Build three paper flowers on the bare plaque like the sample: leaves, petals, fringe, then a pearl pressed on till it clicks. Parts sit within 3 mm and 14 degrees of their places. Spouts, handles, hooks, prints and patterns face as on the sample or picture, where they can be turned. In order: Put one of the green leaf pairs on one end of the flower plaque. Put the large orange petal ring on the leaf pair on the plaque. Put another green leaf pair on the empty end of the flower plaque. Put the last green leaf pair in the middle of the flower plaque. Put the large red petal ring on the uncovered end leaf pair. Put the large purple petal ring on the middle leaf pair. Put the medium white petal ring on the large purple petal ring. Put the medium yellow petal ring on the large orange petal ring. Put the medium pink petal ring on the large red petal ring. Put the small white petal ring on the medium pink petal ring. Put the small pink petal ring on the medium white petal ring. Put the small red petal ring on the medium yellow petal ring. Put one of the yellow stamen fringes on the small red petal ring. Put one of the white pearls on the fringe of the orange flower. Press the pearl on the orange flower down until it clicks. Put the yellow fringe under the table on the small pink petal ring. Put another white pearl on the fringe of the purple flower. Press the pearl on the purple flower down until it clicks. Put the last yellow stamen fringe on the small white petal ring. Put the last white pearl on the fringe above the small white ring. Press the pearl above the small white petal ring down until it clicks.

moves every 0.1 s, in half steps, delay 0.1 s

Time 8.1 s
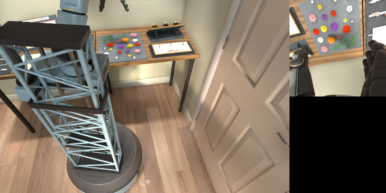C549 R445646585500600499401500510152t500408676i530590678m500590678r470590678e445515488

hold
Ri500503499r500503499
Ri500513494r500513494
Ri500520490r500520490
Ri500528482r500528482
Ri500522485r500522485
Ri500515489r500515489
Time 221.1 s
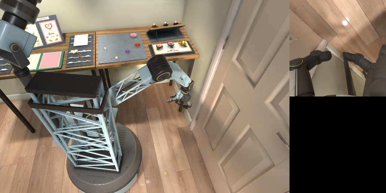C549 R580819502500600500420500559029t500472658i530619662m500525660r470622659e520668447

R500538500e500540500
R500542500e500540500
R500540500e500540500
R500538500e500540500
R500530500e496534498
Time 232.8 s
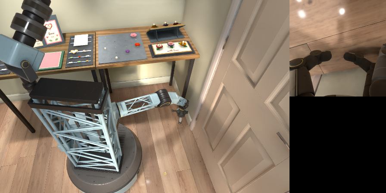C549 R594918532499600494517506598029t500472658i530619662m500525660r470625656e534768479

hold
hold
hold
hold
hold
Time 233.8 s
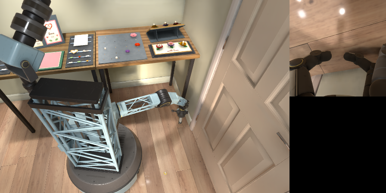C549 R594918532499600494517506598029t500472658i530619662m500525660r470625656e534768479

R501500492
R501502492
R501500492
R501500494498500500500r500499500
Rr500500499
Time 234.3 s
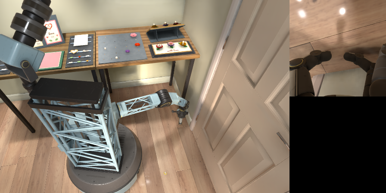C549 R594918530499600494517506598029t500472658i530619662m500525660r470625657e535767478

hold
Rr500501499
Rr500500501
R500498500r500502499
R500492500r500501500
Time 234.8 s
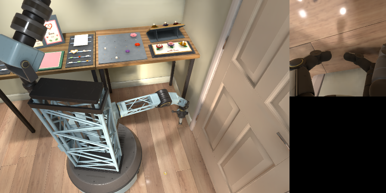C549 R594918529499600493517507598029t500472658i530619662m500525660r470625657e534767478

R500486500
R500486502r500499501
R499488506
R499492512
R498496514
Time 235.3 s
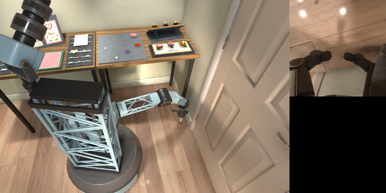C549 R594915530499600493517507598029t500472658i530619662m500525660r470625657e534765478

R499502510
R499506506
R498508502
R498508500
R500504500r500499501
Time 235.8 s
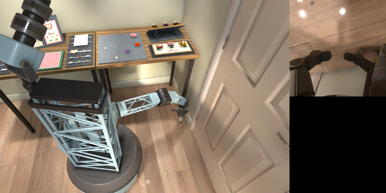C549 R593916532499600493517507598029t500472658i530619662m500525660r470625657e534766480

Rr500500499
hold
hold
Rr500503497
R500504500r500503497
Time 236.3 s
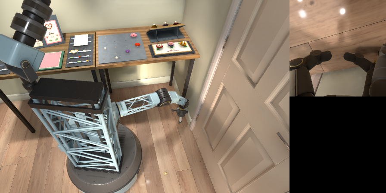C549 R593916532499600493517507598029t500472658i530619662m500525660r470620661e534767480

R500506500r500503497
R500506500r500504497e503510490
R500504500r500503497
R500506500r500501500
hold
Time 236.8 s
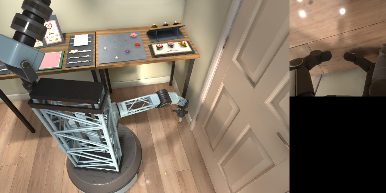C549 R593918532499600493517507598029t500472658i530619662m500525660r470620661e534769479

R500500500
Rr500504496
Rr500507494
Rr500508493
Rr500507493
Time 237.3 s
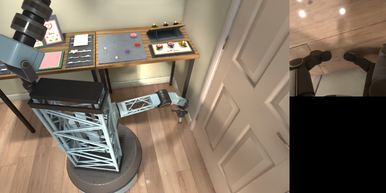C549 R593918532499600493517507598029t500472658i530619662m500525660r470624658e534769479

hold
hold
Rr500501498
Rr500501499
R500500498r500501499
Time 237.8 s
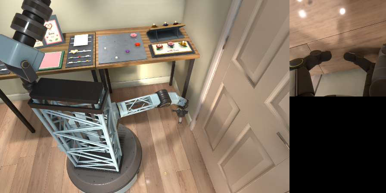C549 R593918532499600493517507598029t500472658i530619662m500525660r470624657e534769479

R500500496r500501498
R501500492
R501500490
R501500490r500501498
R499502490r500501497
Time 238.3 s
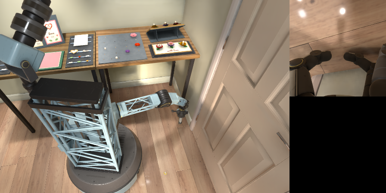C549 R594918531499600493517507598029t500472658i530619662m500525660r470622659e534768478

R499502492r500508491
R499500492r500504496
R501500492r500504496
Rr500503497
Rr500503497
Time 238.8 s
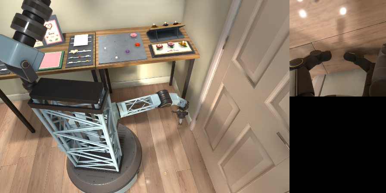C549 R594918528499600493517507598029t500472658i530619662m500525660r470620661e535767477

R498500500r500501500
Rr500503497
Rr500500499
Rr500505496
Rr500504497
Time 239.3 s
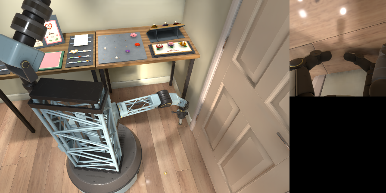C549 R594918528499600493517507598029t500472658i530619662m500525660r470621660e535767477

hold
hold
R498500496
R495500491
R493500489
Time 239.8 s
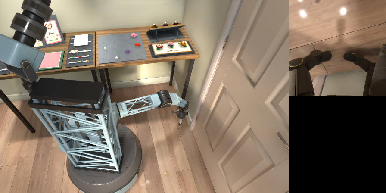C549 R593918528499600493517507598029t500472658i530619662m500525660r470625657e535767477

R489500487
R490500485
R490498485
R490498483500502500500
R488500481
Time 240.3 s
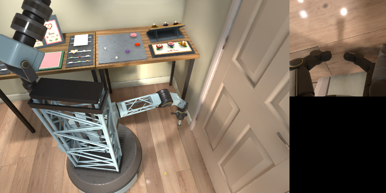C549 R590918524499600493517507598029t500472658i530619662m500525660r470625657e536763475

R488500481
R490500485
R495498493
hold
hold
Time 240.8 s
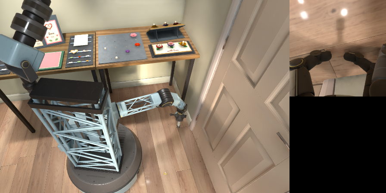C549 R588918520499600493517507598029t500472658i530619662m500525660r470625657e537760473

hold
hold
hold
hold
hold
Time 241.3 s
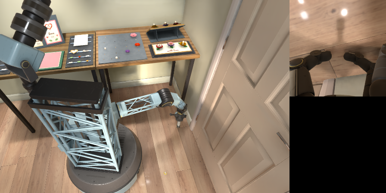C549 R588918520499600493517507598029t500472658i530619662m500525660r470625657e537760473

hold
hold
R502492502
R505484507
R508480515
R511482523
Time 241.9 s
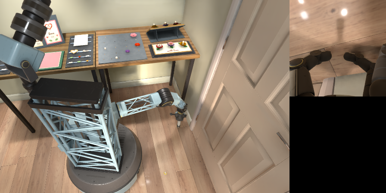C549 R589917521499600493517507598029t500472658i530619662m500525660r470625657e537759473

R518488534
R520496538
R515504530
R510506517
R503510506
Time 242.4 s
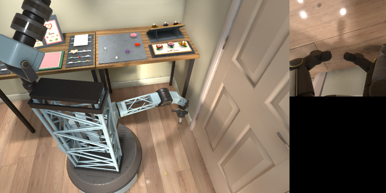C549 R593914529499600493518507598029t500472658i530619662m500525660r470625657e535763477

R502508502
hold
hold
hold
R500502500
R500504500
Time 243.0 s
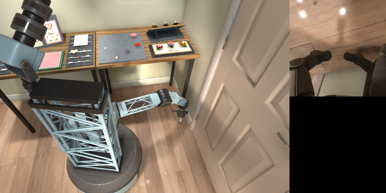C549 R593916530499600493517507598029t500472658i530619662m500525660r470625657e535766478

R500506500
R500506498
R500506498
R500506500
R500506500
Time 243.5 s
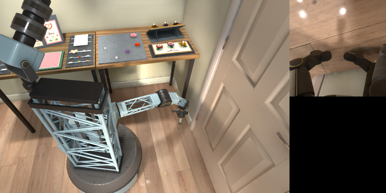C549 R593918530499600493517507598029t500472658i530619662m500525660r470625657e534767478

R498504500
R500504500
R500504500
R500504500
R500502500
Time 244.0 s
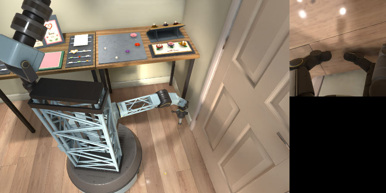C549 R593919530499600493517507598029t500472658i530619662m500525660r470625657e534769478

R500504500
R500504500i500506494
R500500500i500507493r500502498
hold
Ri500508492r500499500
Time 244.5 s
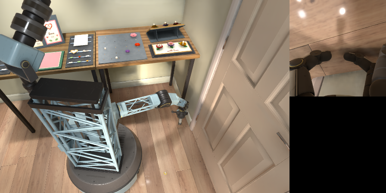C549 R593920530499600494517506598029t500472658i530619662m500525660r470625656e534769478

Ri500504497
Rr500501499
Ri500504496r500503497
Ri500502498
R498500498r500504496
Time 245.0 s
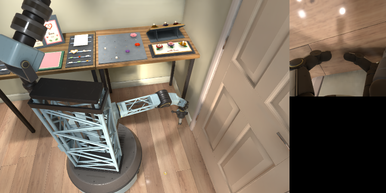C549 R593920530499600494517506598029t500472658i530623658m500525660r470624658e534769478

R496500496
R495500493r500504496
R495500491r500502498
R493498489
R491500487r500501499
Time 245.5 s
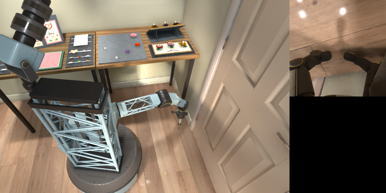C549 R592920529499600493518507598029t500472658i530625657m500525660r470625656e535767478

R490500485r500501499
R490500483r500499501
R490500483
R490500483r500499501
R488500483r500498501
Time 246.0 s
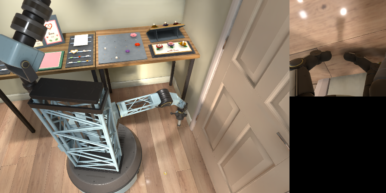C549 R590920524499600493517507598029t500472658i530625657m500525660r470625657e536764476

R490500485
R493500489r500500499
hold
Rr500501499
Rr500502498
